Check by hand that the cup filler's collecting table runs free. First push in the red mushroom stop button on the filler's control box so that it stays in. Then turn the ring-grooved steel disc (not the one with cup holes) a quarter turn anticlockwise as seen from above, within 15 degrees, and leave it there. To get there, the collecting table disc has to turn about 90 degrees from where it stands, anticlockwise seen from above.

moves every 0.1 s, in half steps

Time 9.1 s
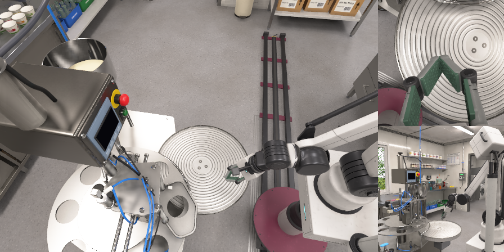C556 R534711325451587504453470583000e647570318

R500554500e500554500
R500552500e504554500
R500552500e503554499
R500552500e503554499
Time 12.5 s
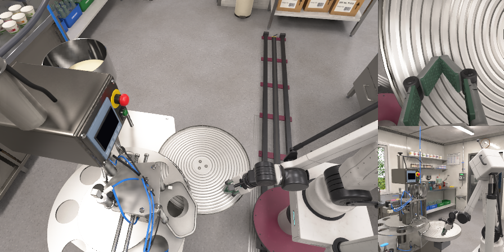C556 R537749326451587503453470583000e634601319

R551510559499518497500
R555510573499522497500
R553510585499526497500
R546510593499530497500
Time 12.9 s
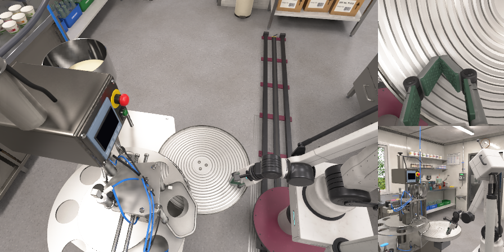C556 R545749336453588508461472588000e640601319

R538510600501530498500
R529510604501532498500
R517510608502530501500
R505510609502530501500
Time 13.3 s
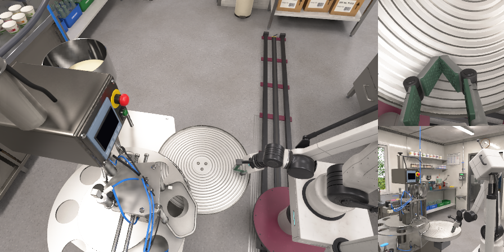C556 R551749352456588515476472593000e642601320

R493510609503528502500
R484510608502526504500
R473510604502522504500
R464510599503518506500
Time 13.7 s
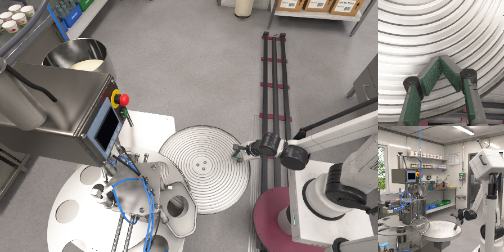C556 R549749370457587522490471595000e636601324

R459510589504514505500
R458510575504512505500
R463510557
R469510542501506503500
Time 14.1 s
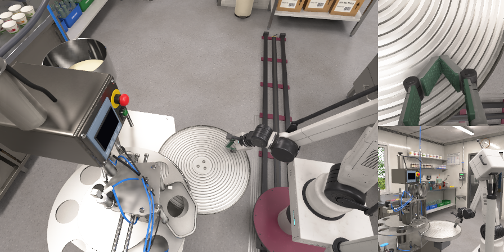C556 R543749382457586527497469595000e629603329

R479510525
hold
hold
hold
R495498502
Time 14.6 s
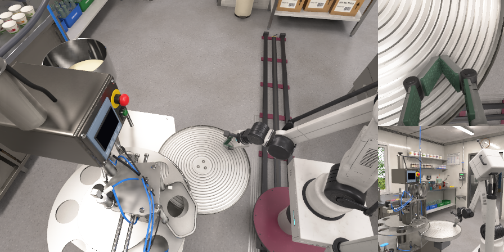C556 R541749385456586527498469595000e627603331

R497482501499502502510
R498458499
R505434496500500500540
R511416493502500501537
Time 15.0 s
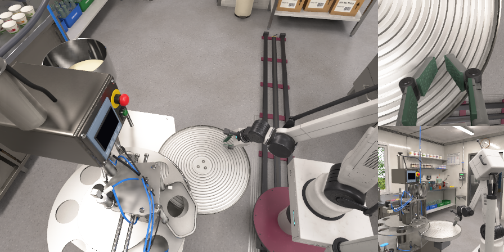C556 R541744385456586527499469595019e633602327

R517408491502500501540
R521400487502500501540
R521398487500500500540
R521402487500500500540
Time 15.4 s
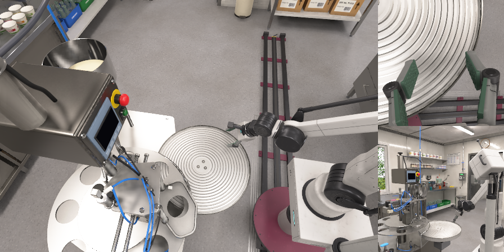C556 R544728384457586528499469595075e652601315

R520410489499500502540
R517426491501500503537
R511444493
R507466495
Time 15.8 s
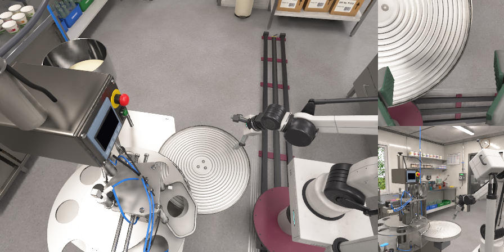C556 R547715382456586527499469595126e666602306

hold
hold
hold
hold
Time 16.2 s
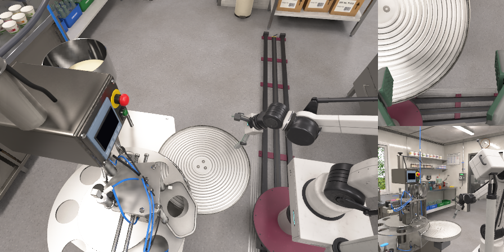C556 R547713382456585528499469595126e668603305

hold
hold
hold
hold
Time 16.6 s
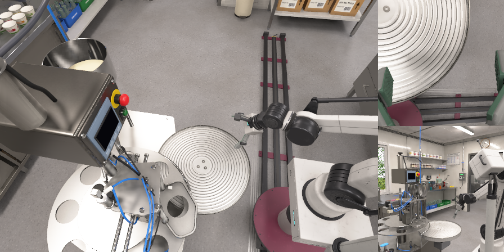C556 R547713382456585528499469595126e668603305

hold
hold
hold
hold
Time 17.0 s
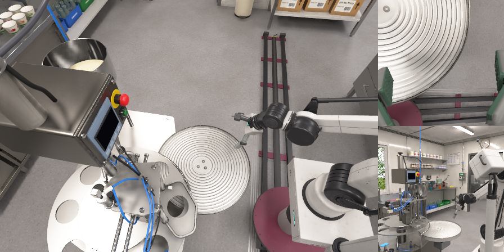C556 R547713382456585528499469595126e668603305

done
